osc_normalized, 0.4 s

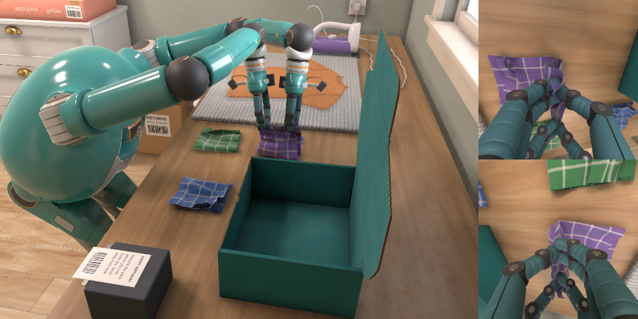R 543 20 852, 19 -22 -96, -1 98 -22, 0, tips 0 -8 145, 12 2 146, -12 4 147. L 620 19 853, -2 -23 -97, -1 -97 23, 0, tips 0 6 145, 12 -4 146, -12 -2 147. Base. Camera 711 -1018 1382, -19 83 -53, 98 22 0

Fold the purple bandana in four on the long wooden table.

[0.009, 0.217, -0.126, -0.125, 0.005, -0.002, 1.00, 0.000, 0.000, 0.000, 0.000, 0.000, 0.000, 0.000, 0.000, 0.000, 0.012, 0.215, -0.119, -0.128, 0.001, -0.002, 1.00, 0.000, 0.000, 0.000, 0.000, 0.000, 0.000, 0.000, 0.000, 0.000, 0.000, 0.000, 0.000]
